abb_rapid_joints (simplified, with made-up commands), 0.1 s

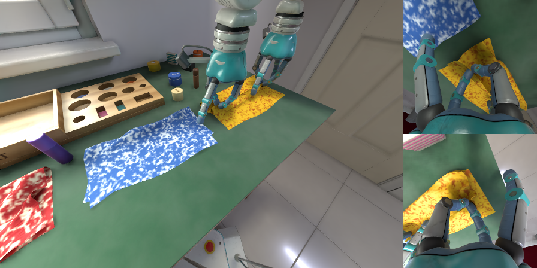R joints 76 51 -86 83 -91 70 6, 520 -260 806, 0 0 -100, -76 -65 0, 0, tips 0 -11 121, 76 0 121, 0 0 122, -75 0 122. L joints 82 -2 -78 58 -102 81 115, 428 -101 803, -1 1 -100, 77 64 0, 0, tips 0 12 120, 79 0 121, 0 1 121, -76 0 122. Torso joints 416. Base. Head -8 48. Camera 155 -11 1006, 66 -9 -74, -14 -99 0
T_ROB_R: MoveAbsJ [75.6,50.7,-86.2,82.6,-91.0,70.2,6.5], v10, fine, tool0;
T_ROB_R: g_MoveTo 0.0;
T_ROB_R: Set_thumb [0.0,-11.2,121.2];
T_ROB_R: Set_index [75.5,0.0,121.4];
T_ROB_R: Set_middle [0.0,0.3,122.2];
T_ROB_R: Set_ring [-75.1,0.0,122.0];
T_ROB_L: MoveAbsJ [81.7,-2.0,-77.9,57.5,-102.0,81.5,115.1], v10, fine, tool0;
T_ROB_L: g_MoveTo 0.0;
T_ROB_L: Set_thumb [0.0,12.1,120.3];
T_ROB_L: Set_index [78.6,0.0,121.0];
T_ROB_L: Set_middle [0.0,1.2,121.3];
T_ROB_L: Set_ring [-75.5,0.0,121.6];
Set_torso [416.1];
Set_base [0.0,0.0,0.0];
Set_head [-8.1,47.9];

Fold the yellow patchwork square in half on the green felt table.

T_ROB_R: MoveAbsJ [75.2,51.7,-86.3,83.4,-91.1,69.9,6.4], v40, fine, tool0;
T_ROB_R: Set_thumb [0.0,18.4,96.3];
T_ROB_R: Set_index [75.2,0.0,121.6];
T_ROB_R: Set_middle [0.0,-37.8,72.4];
T_ROB_R: Set_ring [-75.4,0.0,122.3];
T_ROB_L: MoveAbsJ [81.6,-1.9,-78.3,58.9,-102.5,81.2,115.9], v60, fine, tool0;
T_ROB_L: Set_thumb [0.0,-15.8,97.0];
T_ROB_L: Set_index [78.3,0.0,121.1];
T_ROB_L: Set_middle [0.0,38.9,73.6];
T_ROB_L: Set_ring [-75.6,0.0,121.5];
